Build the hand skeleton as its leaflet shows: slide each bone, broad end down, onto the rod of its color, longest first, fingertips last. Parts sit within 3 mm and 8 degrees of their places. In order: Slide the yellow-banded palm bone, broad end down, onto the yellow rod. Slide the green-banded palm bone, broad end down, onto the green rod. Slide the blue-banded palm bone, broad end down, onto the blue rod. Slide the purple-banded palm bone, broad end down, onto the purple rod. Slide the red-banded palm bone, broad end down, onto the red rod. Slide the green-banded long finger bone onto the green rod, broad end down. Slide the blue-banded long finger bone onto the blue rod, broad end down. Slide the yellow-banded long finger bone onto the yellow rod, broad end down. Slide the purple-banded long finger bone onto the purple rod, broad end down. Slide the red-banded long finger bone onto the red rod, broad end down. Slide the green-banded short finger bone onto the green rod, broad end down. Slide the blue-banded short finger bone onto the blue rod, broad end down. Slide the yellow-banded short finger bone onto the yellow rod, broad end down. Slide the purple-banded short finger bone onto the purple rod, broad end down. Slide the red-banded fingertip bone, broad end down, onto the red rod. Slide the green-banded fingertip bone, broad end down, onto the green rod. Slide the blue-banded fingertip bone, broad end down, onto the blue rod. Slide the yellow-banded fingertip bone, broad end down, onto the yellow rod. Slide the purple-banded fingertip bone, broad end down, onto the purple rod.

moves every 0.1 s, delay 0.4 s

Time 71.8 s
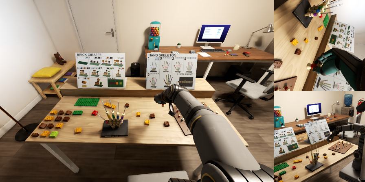C538 R534609363546579540419519555007t513530605i520550606m506550605e535551255

R436478481497493496500
R435479482497494496500
R435481483498494496500
R434484484498494496500
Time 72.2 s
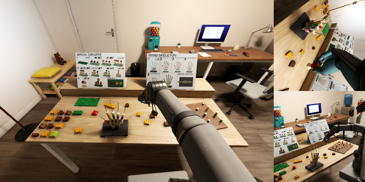C538 R515602358547578542416524549007t513530605i520550606m506550605e534551252

R433488486498493496500
R431493490498494497500
R431499494498494497500
R432507500498494497500
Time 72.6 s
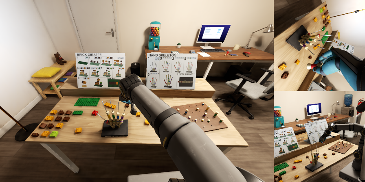C538 R490594351548576543414531541007t513530605i520550606m506550605e532551257

R434515505498494497500
R439526512499494497500
R445534517499495498500
R455536518499496498500
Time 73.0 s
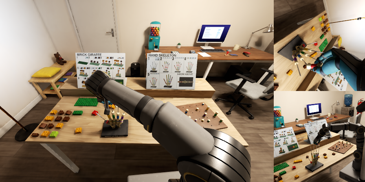C538 R466592347548575544413536534007t513530605i520550606m506550605e529552279

R464533517500496498500
R476525513
R486517509
R495509505500499500500
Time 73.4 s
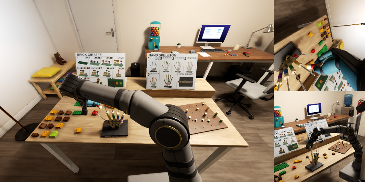C538 R445601351548575546412540528007t513530605i520550606m506550605e516563296

Rt500507498m499497499
hold
hold
hold
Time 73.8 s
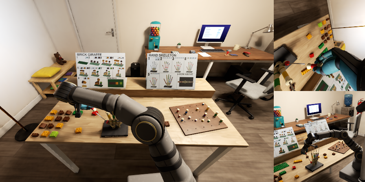C538 R434608353548574547412541524007t513530605i520550606m506550605e507568298

hold
hold
R503502499495502500500
R504504498491504500500
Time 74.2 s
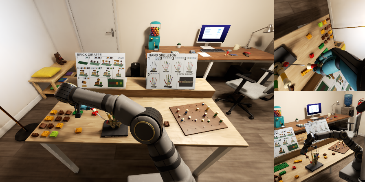C538 R436610356548574547412542525007t513530605i520550606m505550605e509569300

R505505498491504500500
R504504499
R504504500
R504505501
R506510501
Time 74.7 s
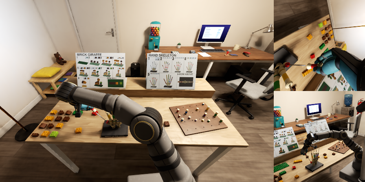C538 R437611355549576543413543524006t513530605i520550606m505549605e509570301

R509515501
R514524501e515495504
R518531501e517494505
R520535501
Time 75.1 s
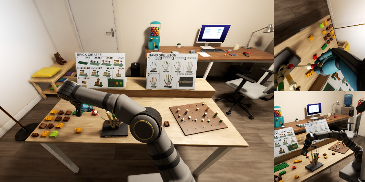C538 R438613355550578538413544524006t513530605i520550606m505549605e509571301

R520536501
R519534500
R517530501
R513522501
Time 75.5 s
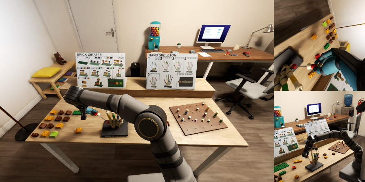C538 R444621349549578540413544522006t513530605i520550606m505549605e517570298

R509514501
hold
R502502500
hold
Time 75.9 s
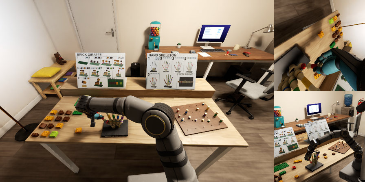C538 R448632355550578538413544524006t513530605i520550606m505550605e518567303

hold
Rt500503499i500498499m500499500
Rt501500500i500501500m500499500
Rt500499500m500501500
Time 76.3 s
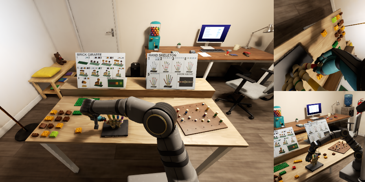C538 R450636355550578538413544524006t513530605i520550606m505550605e519566303

Rt500498500i500502500m500502500
Rt500498500i500502500m500503500
Rt500497500i500503500m500503500
Rt500494500i500505500m500506500
Rm500504500
hold
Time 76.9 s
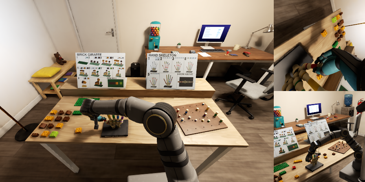C538 R450636355550578538413544524010t512528605i520551606m505551606e519567303

Ri500501500
hold
hold
R500499496
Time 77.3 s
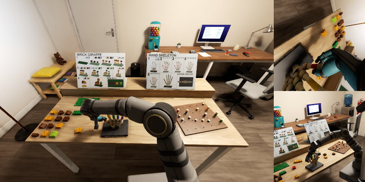C538 R450636355550578538413544524020t512523605i520556605m505556606e519567303

R497498488
R494494475500501500500t500498500i500502500m500502500
R492490463500503502500
R499480458500507503500
R513467461500510505500
R530456474500512506500
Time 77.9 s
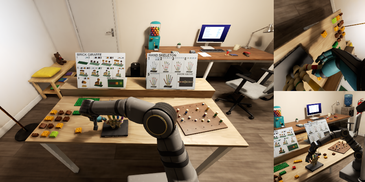C538 R449635352550578538413544525022t512522605i520557606m505557606e519566301

R544452491500513507500
R553454506500513507500
R559460514500514507500
R565467517500515507500
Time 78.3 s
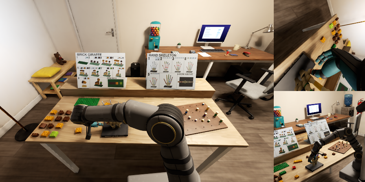C538 R450627336549580535413539531025t512521605i520558606m505558606e522559289

R568475517500516507500
R570482518501516508500
R571489518501516508500
R572496517501516508500
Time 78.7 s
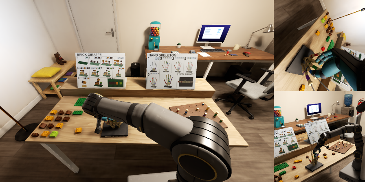C538 R467613340547584528417532545025t512521605i520558606m505558606e530552276

R573502517500517508500
R572507516500517509500
R572510516501517509500
R571512515501517509500
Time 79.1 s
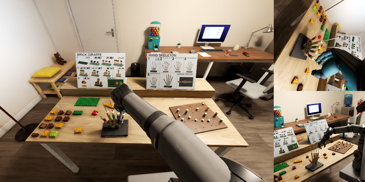C538 R494607346543588519425523562025t512521605i520558606m505558606e531551254

R571514515501517508500
R571515515500518508500
R571515515501518508500
R571515515501518509500
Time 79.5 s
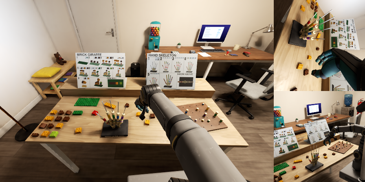C538 R518610351536593512436514576025t512521605i520558606m505558606e533552250

R571515515501517509500
R571515515501517509500
R571515515501517508500
R571515515501518508500
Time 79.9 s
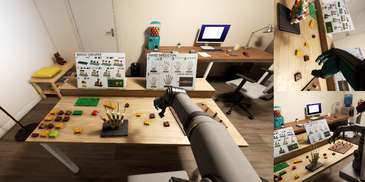C538 R542616355528596506453508588025t512521605i520558606m505558606e535551255

R571515515501518508500
R571515515501517509500
R571515514501516509500
R571515514501516508500
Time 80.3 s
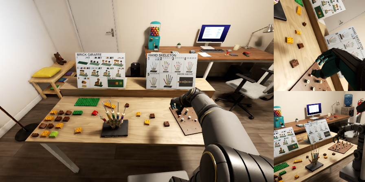C538 R563620359519598503468503595025t512521605i520558606m505558606e538550262

R571516514501516508500e532516539
R571516514501516507500
R571516514501516508500
R570515514501515507500
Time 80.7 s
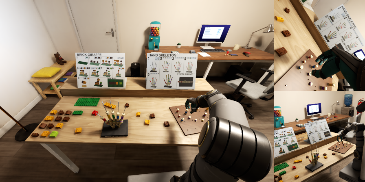C538 R587626363508600501488500599025t512520605i520558606m505558606e544552276

R569515515501514507500
R569515515502514507500
R569517515502513506500
R564517514502512506500
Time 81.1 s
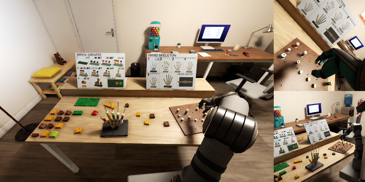C538 R614632368498600501509500600025t512520605i520558606m505558606e559561292

R555518513501510505500
R540517510501508504500
R525515507
R512510504501503501500
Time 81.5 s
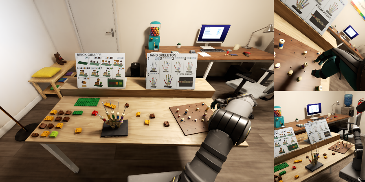C538 R634637372491600503523499597025t512520605i520558606m505558606e571572299

R504505502
hold
R500500501
hold
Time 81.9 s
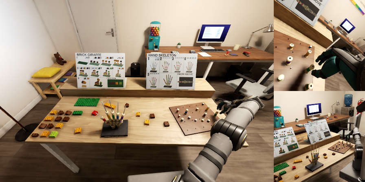C538 R648642375487599504531500595025t512520605i520558606m505558606e583591303

hold
hold
hold
hold
hold
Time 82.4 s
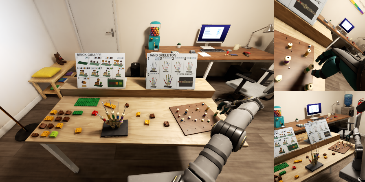C538 R648643375486599505532500595025t512520605i520558606m505558606e584593303

R499499500
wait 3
R497507501
R495515502
R493520503
R493519503
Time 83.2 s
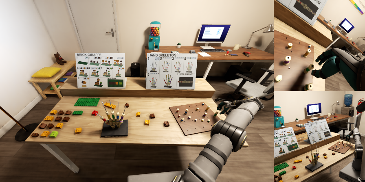C538 R648643375486599505532500595025t512520605i520558606m505558606e584593303

R495513502
hold
hold
Rt501505500i500496500m500497500
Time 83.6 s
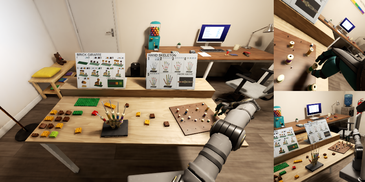C538 R646649376486599505531500595025t512520605i520558606m505558606e583592304

Rt501507500i500494500m500494500
Rt500507500i500494500
Rt500506500i500494500m500494500
Rt500506500i500494500m500494500
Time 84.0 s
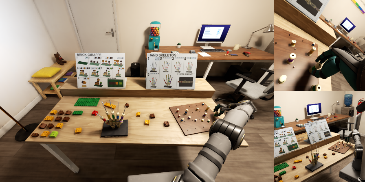C538 R646651376486599505531500595025t512521605i520558606m505558606e583592304

Rt500506500i500494500m500494500
Rt500506499i500494499m500494499
Rt500503499i500496500m500498499
Rt500507497i499497499m500497498
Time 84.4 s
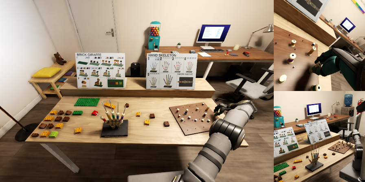C538 R646651376486599505532500595010t513528605i520551606m505552606e583592304

Rt501509497
hold
Rt501508498
Rm500496498
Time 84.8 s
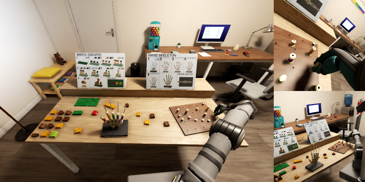C538 R646650376486599505532500595005t513530605i521547606m505549606e583592304

hold
hold
R500492500
R498484500
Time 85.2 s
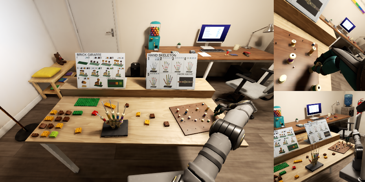C538 R646651376486599505532500595005t513531605i521548606m505549606e583592304

R488474499500499499500
R474469497500498499500
R456468495500496500500
R443469493500494500500
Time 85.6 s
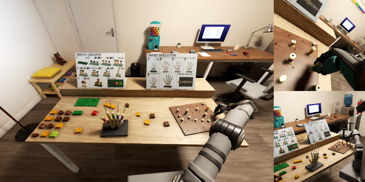C538 R646650376486599505532500595005t513531605i521548606m505549606e583592304

R435473492500493500500
R432475491500493500500
R431476491500493500500
R431476492500492500500
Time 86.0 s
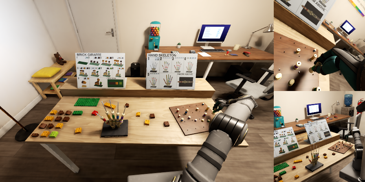C538 R634638375487599505528499596004t513531605i521548606m505549606e574576301

R431477492500492500500
R431477492499492500500
R431477492499492500500
R431477492500491500500
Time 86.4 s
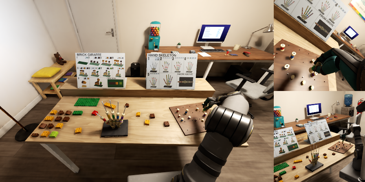C538 R614631372487599505521498598004t513531605i521548606m505549606e563564295

R432477492500491500500
R432477492500491501500
R432477492500491501500t500507498i499496498
R432477492500491500500
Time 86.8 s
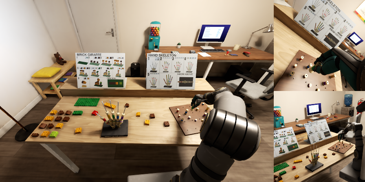C538 R590623370488599503512498599004t513531605i521548606m505549606e550555285

R432477492500491500500
R432477492500491500500
R433478492500491500500
R433477492500491500500
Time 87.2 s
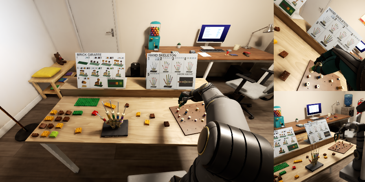C538 R567615367487599503502497600004t513531605i520547606m505549606e542551273

R432477492500492500500
R432477492500492500500
R432478492501492500500
R433478492501491500500
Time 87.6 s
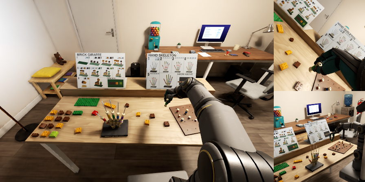C538 R541607364488599502490497599004t513531605i520547605m505549605e537550262

R433477492501492500500
R433477492500492501500
R432477492500493501500
R432478492500492501500
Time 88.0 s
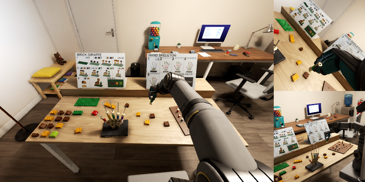C538 R517599362489599501481496598004t513531605i520547605m505549605e535550258

R433478492500493500500
R435479492501493500500
R441481493501495500500
R450485494501496501500
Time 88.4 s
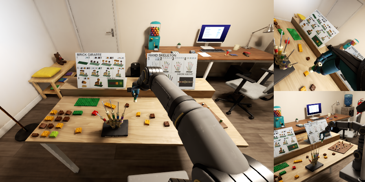C538 R497592359488599501473496596004t513531605i520547605m505549605e534550259

R464491496500497501500
R477496498
R488498499
hold
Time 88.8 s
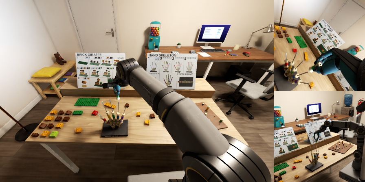C538 R473584357489599501466496594004t513531605i520547605m505549605e533550268

hold
R501500501
hold
hold
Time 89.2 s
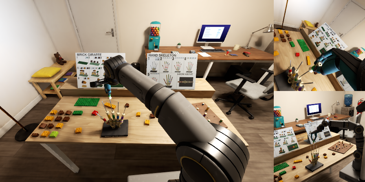C538 R466583356489599500464496593004t513531605i520547605m505549605e532551272

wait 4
R502500501
hold
hold
hold
R501502500500499497500
R500505500500499495500
R500508500
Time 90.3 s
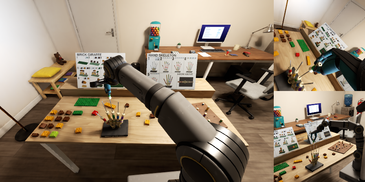C538 R467584356488599500464496593004t513531605i520547605m505549605e532551272

R500511500
R500518500499500499500
R501527500
R501537501t501506498i499498499m500497499
R501543501
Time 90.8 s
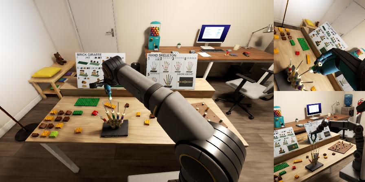C538 R467586356493600500463497593004t513531605i520547605m505549605e532551273

R501544501
R501542501t500506498
R501532501
R501521500
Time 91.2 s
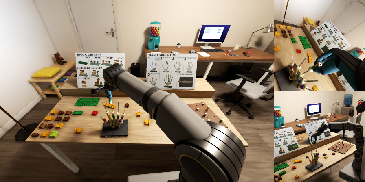C538 R467595356494600499463498593005t513531605i520548605m505549606e532551273

R501510500
hold
hold
hold
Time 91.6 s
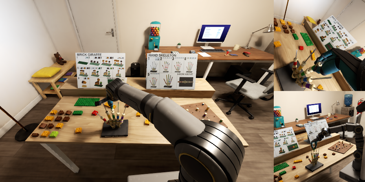C538 R466609356494600499463498593005t513531605i520548605m505549606e532551274

R501500501t500503500i500498500m500499500
Rt500499500i500499500m500499500
Ri500501500m500501500
Rt500499500i500502500m500502500
Rt500498500i500503500m500503500
Rt500497500i500503500m500504500
Rt500493500i500507500m500506500
Ri500505500
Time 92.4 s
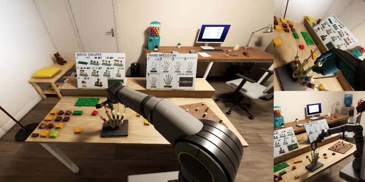C538 R467610356494600499463498593007t513529605i520549605m505549606e532551274

hold
hold
Rt499500499m500500499
hold
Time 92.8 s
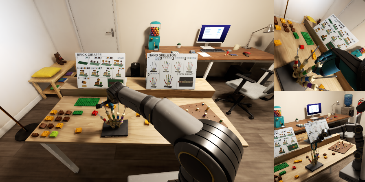C538 R467610356494600499463498593017t513525605i520554605m505555606e532551274

R501495500t500498500i500502500m500502500
R501487500t500498500m500502500
R505473501
R512459503500501501500
R526457507500502501500
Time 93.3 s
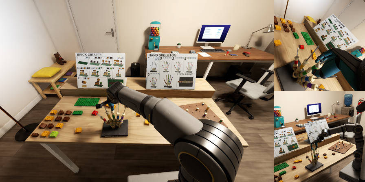C538 R467610356494600499463498593021t513522604i520556605m505557605e532551274

R543468510500502501500
R558487514499502501500
R566503515499502501500
R567513516499502501500
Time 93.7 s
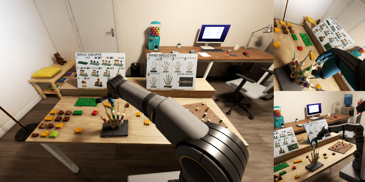C538 R469601356493600499464498593024t513521605i521558605m505558605e532551272

R567518516499502500500
R566521516499503500500
R566523515
R565524515500503501500
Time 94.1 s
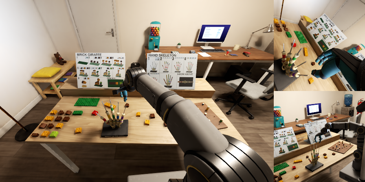C538 R490597361491600499466498594025t513521605i521558605m505558605e534550265

R564525515500503501500
R564526515499503501500
R564526515499503500500
R564527515499503500500
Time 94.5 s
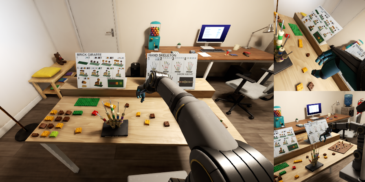C538 R510603365491600498468499595025t513521605i521558605m505558605e535550264

R564527515
R564527515500503501500
R564526515
R564526515499503501500
